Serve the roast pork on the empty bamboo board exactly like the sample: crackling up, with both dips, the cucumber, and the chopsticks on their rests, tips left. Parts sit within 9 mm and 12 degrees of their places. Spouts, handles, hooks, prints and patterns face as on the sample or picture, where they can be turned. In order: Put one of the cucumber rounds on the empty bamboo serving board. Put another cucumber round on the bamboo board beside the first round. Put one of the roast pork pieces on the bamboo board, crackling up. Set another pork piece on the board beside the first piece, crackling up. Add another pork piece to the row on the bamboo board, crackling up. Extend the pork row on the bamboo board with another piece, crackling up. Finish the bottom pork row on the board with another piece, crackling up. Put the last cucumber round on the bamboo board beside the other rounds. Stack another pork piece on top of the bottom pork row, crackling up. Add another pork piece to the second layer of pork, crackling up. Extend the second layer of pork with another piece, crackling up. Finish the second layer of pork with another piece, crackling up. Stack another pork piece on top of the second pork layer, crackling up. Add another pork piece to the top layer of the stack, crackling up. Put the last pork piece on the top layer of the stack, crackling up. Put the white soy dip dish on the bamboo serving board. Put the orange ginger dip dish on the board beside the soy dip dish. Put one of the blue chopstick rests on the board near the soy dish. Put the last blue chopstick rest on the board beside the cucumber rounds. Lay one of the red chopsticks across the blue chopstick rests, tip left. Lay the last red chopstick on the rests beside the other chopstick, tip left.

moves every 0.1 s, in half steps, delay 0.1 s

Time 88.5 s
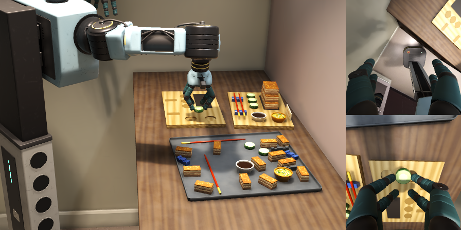C525 R524680655499600507401500490029t519478631i519523631m481517630r481483630e520600575 L434615725500600500564500424112t519566631i519434631m481434631r481566631e361573741

R467498644503504499500e504500642
R468500642e491504636
R470504636e480512631
R474508615503502499500e476518609
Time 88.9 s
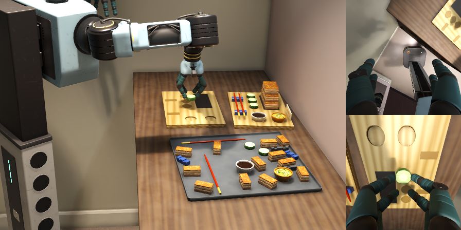C525 R519680681499600507400500492029t519478631i519523631m481517630r481483630e522600601 L434615725500600500564500424112t519566631i519434631m481434631r481566631e361573741

R479510589e475518584
R487510559e480510556
R493506532e488510533
R499502512e495506511
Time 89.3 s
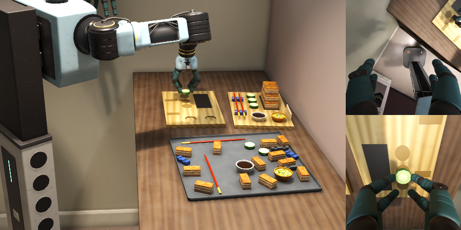C525 R515682697499600508400500492029t519478631i519523631m481517630r481483630e518603618 L434615725500600500565500424112t519566631i519434631m481434631r481566631e360573741

Re499504502
R501500498503502499500
hold
hold
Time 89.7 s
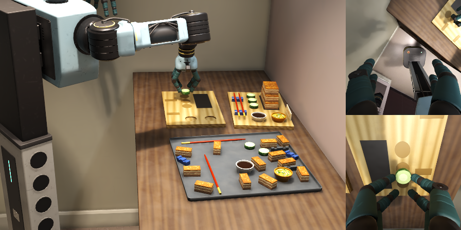C525 R515682698500600509400500493029t519478631i519523631m481517630r481483630e517603620 L434615725500600500565500424112t519566631i519434631m481434631r481566631e360573741

R499506497
R501516496
R502526497
R502532497
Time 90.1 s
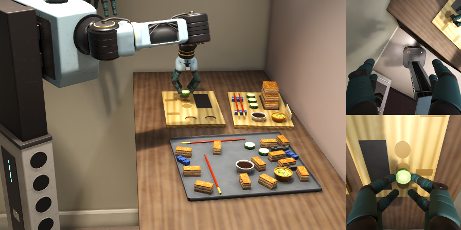C525 R515684697500600509400500493029t519478631i519523631m481517630r481483630e517604620 L434615725500600500565500424112t519566631i519434631m481434631r481566631e360573741

R501530496
R499526497
R499518497
Rt500502500i500496499
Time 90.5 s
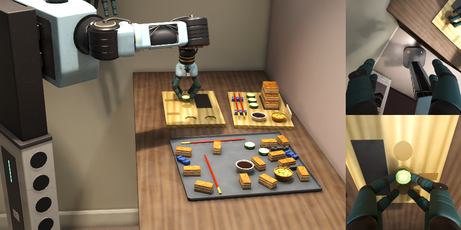C525 R516689697500600509400500493029t519478631i519523631m481517630r481483630e517607620 L434615725500600500564500424112t519566631i519434631m481434631r481566631e360573741

R499502497t500501500i500499500
Rt500499500i500501500m500501500r500499500
R499500497t500497500i500503500m500504500r500496500
Rt500495500i500505500m500506500r500494500
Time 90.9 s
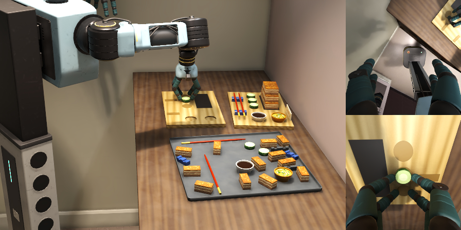C525 R516690697500600509400500493031t519477631i519524632m481518630r481482630e517608620 L434615725500600500564500424112t519566631i519434631m481434631r481566631e360573741

Rt500492500i500507500m500511501r500489501
Rt500495500i500505500
Rm500507501r500493501
Rr500496500
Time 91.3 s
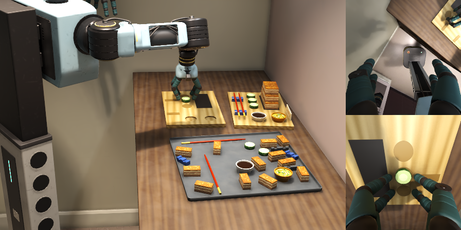C525 R516690697500600509400500493044t519470631i519529631m481527631r481473631e517608620 L434615725500600500565500424112t519566631i519434631m481434631r481566631e360573741

Rm500502500
hold
Rm500501500
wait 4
R501500496
hold
hold
hold
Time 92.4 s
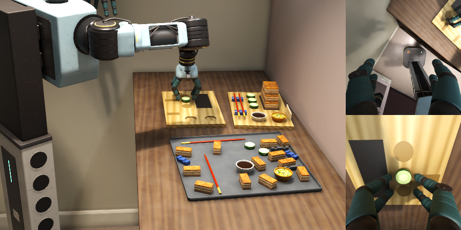C525 R516690697500600509400500493044t519470631i519530631m481530631r481470631e517608620 L434615725500600500564500424112t519566631i519434631m481434631r481566631e360573741

R499496497
R499490497
R499474494
R501458491500502500500t500501500e503474492 Le502500501
R510442478498508499500
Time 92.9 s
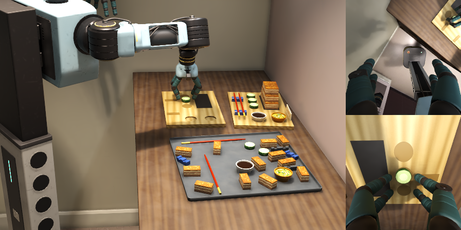C525 R516688697500600509400500493044t519470631i519530631m481530631r481470631e517607620 L434615725500600500564500424112t519566631i519434631m481434631r481566631e360573741

R519436457497514501500
R532440430496526502500
R545450403494536501500
R558468385493544500500e518478401
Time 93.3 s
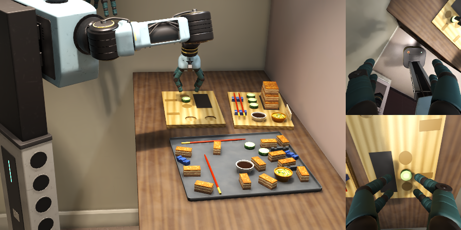C525 R519678691500600508400500501043t519470631i519530631m481530631r481470631e520600613 L434615725500600500565500424112t519566631i519434631m481434631r481566631e360573741

R563482373492548502500e512480400
R564494367491550503500
R564498367491550503500
R564500367492550504500
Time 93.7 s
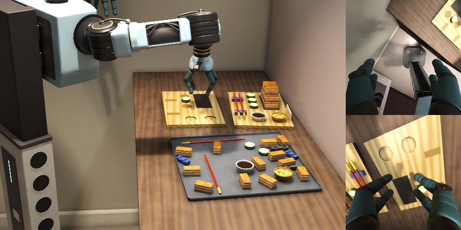C525 R530674669501600504404500529043t519470631i519530631m481530631r481470631e522597594 L434615725500600500565500424112t519566631i519434631m481434631r481566631e360573741

R565500366492550504500
R565500366492552504500e482510408
R564502365492552504500e478508418
R563508366492550504500
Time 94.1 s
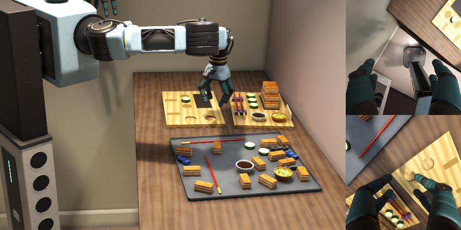C525 R541674646499600500418499557043t519470631i519530631m481530631r481470631e520599575 L434615724500600500565500424112t519566631i519434631m481434631r481566631e360573741

R564516367492550504500
R563528369494550506500
R562538375494548506500
R552542393495540504500
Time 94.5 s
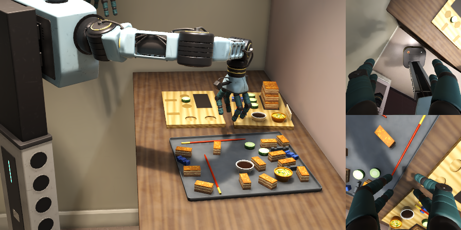C525 R553676623495600498439499580043t519470631i519530631m481530631r481470631e515601562 L434615724500600500565500424112t519566631i519434631m481434631r481566631e360573741

R540538414496532502500
R525528445497522501500
R512516467497512501500
hold
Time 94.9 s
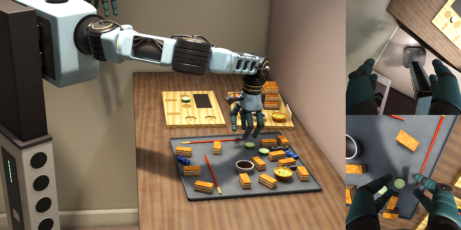C525 R561683607492600497458499591043t519470631i519530631m481530631r481470631e513604557 L434615724500600500565500424112t519566631i519434631m481434631r481566631e361573741

hold
hold
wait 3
R496498502
hold
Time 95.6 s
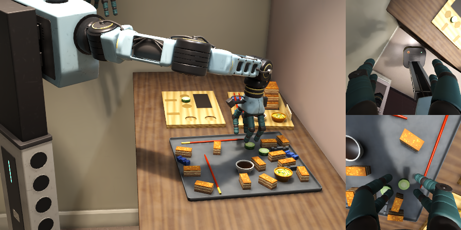C525 R562684605492600497459500591043t519470631i519530631m481530631r481470631e513605557 L434615724500600500564500424112t519566631i519434631m481434631r481566631e361573741

hold
hold
R498508499
R498518499
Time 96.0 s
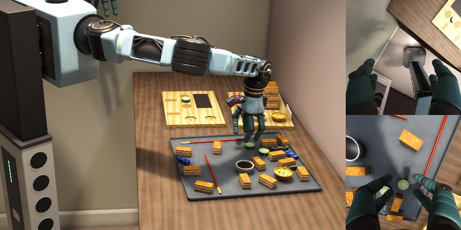C525 R561684605492600497459500591043t519470631i519530631m481530631r481470631e513605557 L434615724500600500564500424112t519566631i519434631m481434631r481566631e361573741

R497528501500502500500
R497534501
R497534501
R497528498t500505500i500494500m500495500r500505500
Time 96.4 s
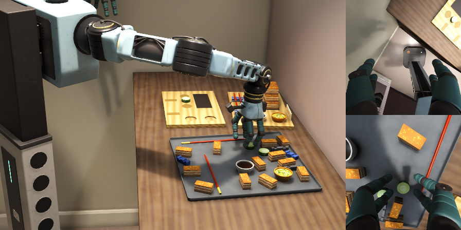C525 R561689605491600496460500592043t519470631i519530631m481530631r481470631e514606559 L434615724500600500564500424112t519566631i519434631m481434631r481566631e361573741

R497518498499500497500
R498510499t500505500m500495500
Rt500505500i500495500m500495500r500505500
R497500501m500496500r500505500
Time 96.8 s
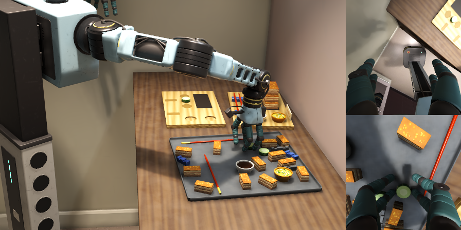C525 R561693605492600496460500592033t519476631i519525631m481525631r481474631e514607559 L434615724500600500564500424112t519566631i519434631m481434631r481566631e361573741

Rt500503499i500494498m500495499r500505499
Rt500505498i500491497m500492498r500508498
Rt500501500i500499500m500498500r500502500
Rt500499501i500502501m500498500r500502500
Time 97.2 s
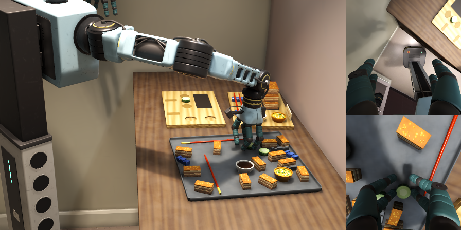C525 R561693605493600496460501592021t519481630i519518630m481523631r481477631e514607560 L434615724500600500565500424112t519566631i519434631m481434631r481566631e361573741

R498496499m500498500r500503500
R498494499
R497484501m500496500
R496468502m500496499r500504500
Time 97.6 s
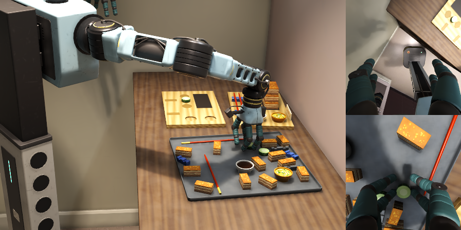C525 R561693605493600496460501592026t519479631i519521631m481523632r481477631e514607559 L434615724500600500564500424112t519566631i519434631m481434631r481566631e361573741

R488454514500498500500m500495499
R476444532500494500500
R458446559502490501500m500495499r500505499
R441454585502484501500
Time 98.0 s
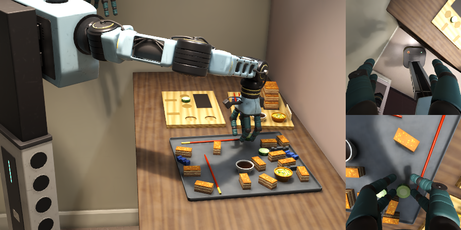C525 R559685609493600496458500591026t519479631i519521631m481523632r481477632e513605558 L434615724500600500564500424112t519566631i519434631m481434631r481566631e361573741

R427468610500480500500r500506499
R415482624499478502500m500494499e530486563
R411492630501478503500m500494498r500506498e533484577
R410498632502476501500r500506498e533486592
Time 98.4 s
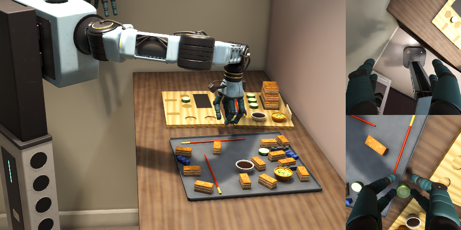C525 R546679628493600495448501585026t519479631i519521631m481523632r481477632e516603564 L434615724500600500565500424112t519566631i519434631m481434631r481566631e361573741

R410498632502476501500e529488601
R408498631502476501500m500493498r500507498e523488609
R408500631502476501500
R411504630502476501500
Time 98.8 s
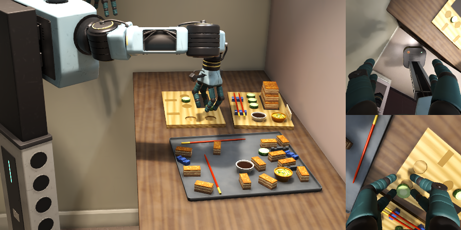C525 R531679652494600494436501577026t519479631i519521631m481522631r481478632e521601581 L434615724500600500564500424112t519566631i519434631m481434631r481566631e361573741

R416508622502478501500r500507498
R427510605503482502500m500492498
R445510579503486502500r500508497e489506582
R465508549
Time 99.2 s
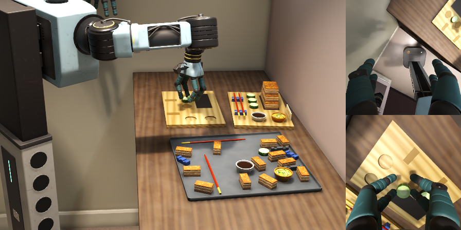C525 R517681673494600493426500568026t519479631i519521631m481522631r481478632e522602602 L434615725500600500564500424112t519566631i519434631m481434631r481566631e361573741

R483506522503496499500
R493502507m500491498
Rr500508498
hold
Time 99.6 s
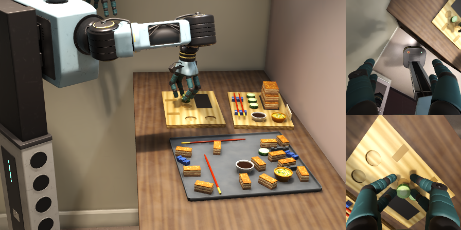C525 R513682677494600494425500566026t519479631i519521631m481522631r481478631e521602608 L434615725500600500564500424112t519566631i519434631m481434631r481566631e360573741

R498500499500500500500r500509498
hold
R499502497m500490497
R501510498
R501520498
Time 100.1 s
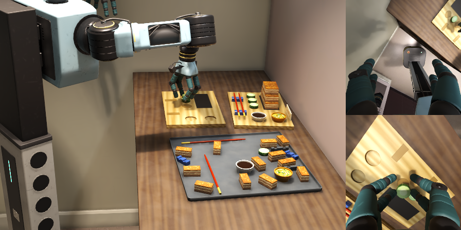C525 R513682678494600494424500566026t519479631i519521631m481522631r481478631e521602609 L434615725500600500565500424112t519566631i519434631m481434631r481566631e360573741

R501530498r500510497
R499534497m500490497
R499530497
R499522497
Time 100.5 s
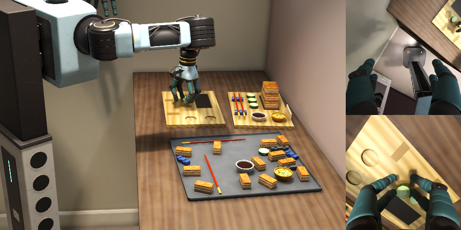C525 R514687678494600494424500566026t519479631i519521631m481522631r481478631e521604609 L434615725500600500565500424112t519566631i519434631m481434631r481566631e360573741

R499514497r500511497
Rt500491500i500509500m500499498r500501498
Rm500501498r500499498
R499500497m500502498r500498499
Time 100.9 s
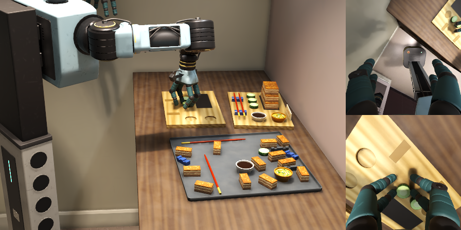C525 R514690678494600494424500566029t519477631i519522631m481522631r481478631e521606610 L434615725500600500564500424112t519566631i519434631m481434631r481566631e360573741

Rm500502499r500497500
Rm500503500r500497500
Rm500505501r500495501
Rr500495501
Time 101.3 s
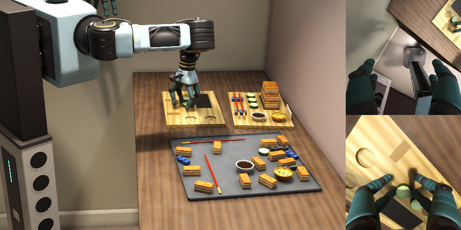C525 R514690677494600494424500566043t519470631i519530631m481525629r481475630e521606610 L434615725500600500565500424112t519566631i519434631m481434631r481566631e360573741

Rm500504501
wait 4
R499500497
hold
hold
R499496497
R499490497
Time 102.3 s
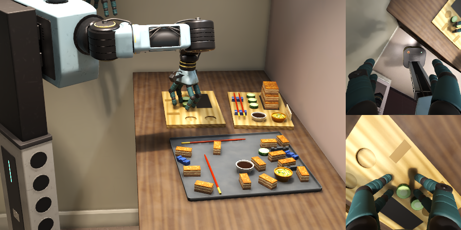C525 R514690677494600494424500566044t519470631i519530631m481530631r481470631e521606610 L434615725500600500564500424112t519566631i519434631m481434631r481566631e360573741

R501478496
R502466489500502500500t500494500i500506500m500506500r500494500
R509460472501508498500t500492500i500508500m500509500r500492500
R516462451502518497500
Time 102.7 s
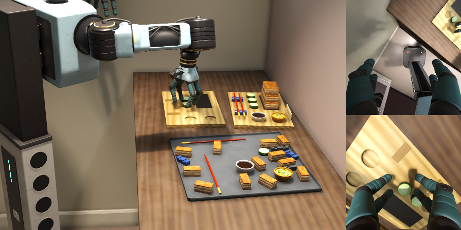C525 R514686676494600494425500566048t519467631i519532631m481532631r481468631e521605608 L434615725500600500564500424112t519566631i519434631m481434631r481566631e360573741

R529472416503530495500r500495500e510476413
R539482387505538496500e505482381
R547492368505546496500e495490362
R550498356504550493500i500501500
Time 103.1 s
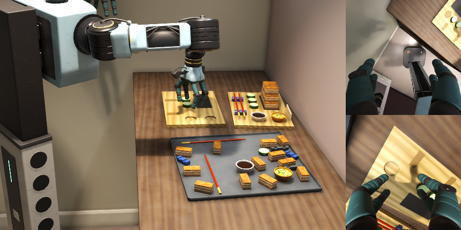C525 R520681661496600498439499579059t519462631i519537631m481538631r481462631e523601593 L434615725500600500564500424112t519566631i519434631m481434631r481566631e360573741

R553500352503552492500
R551500351501552491500
R553500352501552491500
R550500353500552493500
